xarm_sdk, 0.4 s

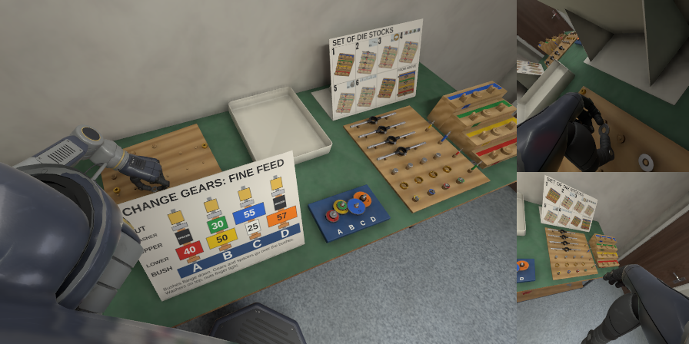R 432 -400 451, 0 0 -100, 100 0 0, 96, tips 15 -12 123, 21 106 124, 4 106 125, -13 107 122, -28 104 102. L 336 483 57, 0 0 -100, -42 91 0, 7, tips 18 -30 107, 18 -62 108, 7 -43 67, -10 -40 60, -21 -40 54. Base. Head 24 56. Camera 98 29 739, 52 23 -83, 40 -92 0
right.set_servo_cartesian([431.5, -400.1, 451.2, -179.9, 0.0, 89.9])
right.set_gripper_position(850)
right.move_thumb(14.9, -12.0, 123.1)
right.move_index(21.1, 105.6, 124.2)
right.move_middle(3.9, 106.3, 125.3)
right.move_ring(-12.5, 106.7, 121.6)
right.move_little(-28.1, 104.4, 102.2)
left.set_servo_cartesian([335.6, 483.4, 56.7, 179.7, -0.2, -155.3])
left.set_gripper_position(62)
left.move_thumb(17.6, -30.4, 106.7)
left.move_index(18.2, -61.7, 107.9)
left.move_middle(6.7, -43.3, 67.2)
left.move_ring(-9.9, -40.3, 59.6)
left.move_little(-21.3, -39.8, 54.1)
base.move(0.0, 0.0, 0.0)
head.move(23.6, 55.6)

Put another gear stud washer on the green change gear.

right.set_servo_cartesian([432.2, -400.6, 451.0, -179.8, 0.0, 89.9])
left.set_servo_cartesian([400.0, 425.8, 101.7, 179.9, -0.3, -148.8])
left.set_gripper_position(0)
left.move_thumb(17.6, -33.2, 105.1)
left.move_index(19.0, -57.0, 105.9)
left.move_middle(6.7, -43.3, 64.2)
left.move_ring(-9.9, -41.3, 56.6)
left.move_little(-21.3, -40.8, 52.1)
